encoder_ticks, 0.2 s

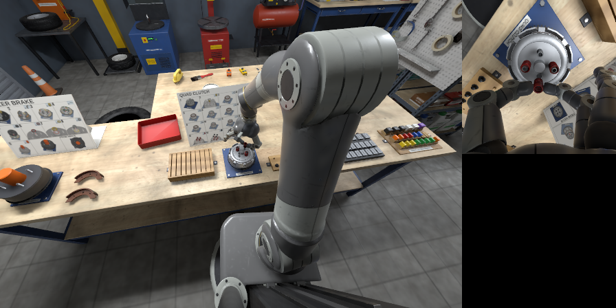R joints -12 15 -5 118 -13 54 -60, 509 61 117, 0 0 -100, 61 79 0, 15, tips 0 -22 158, 30 106 171, 0 17 159, -30 105 170. Torso joints 747. Camera 12 154 746, 58 -2 -82, -4 -100 0
1910,2222,1995,3393,1901,2662,1365,15,0,-22,158,30,106,171,0,17,159,-30,105,170,747

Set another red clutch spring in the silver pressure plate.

1912,2235,1996,3400,1909,2638,1371,0,0,-20,157,30,106,171,0,13,158,-30,105,170,747
